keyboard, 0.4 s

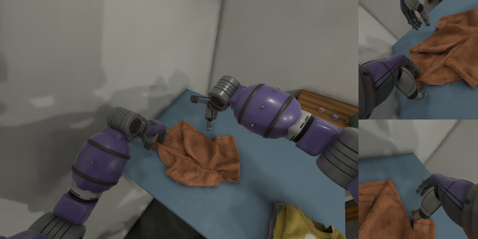R 118 481 422, -5 99 -15, 17 16 97, 53, tips 14 13 124, 22 81 126, 3 81 126, -12 81 122. L -86 518 339, -9 99 -6, -59 -10 -80, 53, tips 15 -12 124, 21 -81 125, 4 -81 125, -13 -81 122. Base. Head 8 48. Camera 544, 0 74 67, 100 0 0

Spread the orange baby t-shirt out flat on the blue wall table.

R> d25 s10 k1 q2 x1 thumb 1 1 1 index -1 -1 -1 L> a4 f1 s6 x1
